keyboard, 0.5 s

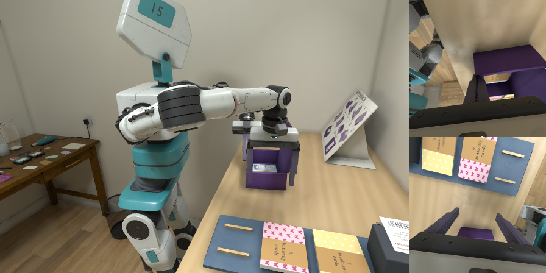R 189 389 634, 0 100 1, -98 0 22, 111. L 161 449 916, -11 75 -65, 99 0 -17, 3. Base. Camera 498, -1 35 94, 100 4 0

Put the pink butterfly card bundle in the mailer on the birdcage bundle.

R> a4 r1 s106 e3 L> x3
